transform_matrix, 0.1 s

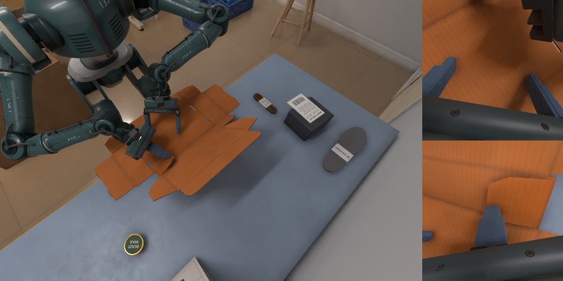R 540 -76 814, 69 39 -60, 50 -87 0, 0. L 440 -17 798, 41 -41 -81, -71 -70 0, 100. Base. Camera 874 -157 1476, -36 32 -88, 67 74 -1
right matrix: 0.522 0.495 0.694 0.540 0.301 -0.869 0.393 -0.076 0.798 0.003 -0.603 0.814; gripper: 0.000
left matrix: 0.572 -0.712 0.407 0.440 -0.579 -0.702 -0.415 -0.017 0.581 0.001 -0.814 0.798; gripper: 0.100
base: 0.000 0.000 0.000

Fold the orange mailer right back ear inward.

right matrix: 0.576 0.465 0.672 0.516 0.305 -0.885 0.351 -0.092 0.758 0.003 -0.652 0.828
left matrix: 0.592 -0.708 0.385 0.439 -0.580 -0.706 -0.407 -0.016 0.560 0.018 -0.828 0.785
